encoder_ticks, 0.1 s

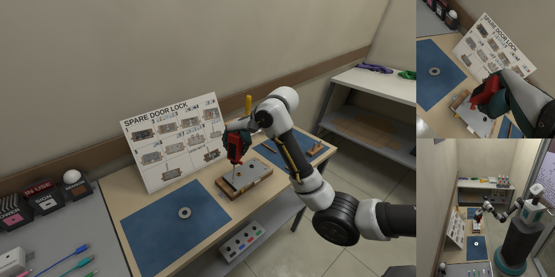R joints 42 0 101 2 -103 1, 579 -221 1015, 1 3 -100, 100 1 1, 35, tips 13 21 124, 24 71 125, 5 72 126, -10 43 56, -22 42 50. Torso joints 338. Base. Camera 316 220 1452, 52 -60 -61, -77 -64 -3
2524,2047,3201,2067,877,2062,35,13,21,124,24,71,125,5,72,126,-10,43,56,-22,42,50,338,0,0,2048

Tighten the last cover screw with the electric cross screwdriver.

2517,2038,3202,2049,884,2057,20,18,65,105,21,46,117,5,48,115,-10,43,56,-21,41,51,338,0,0,2048
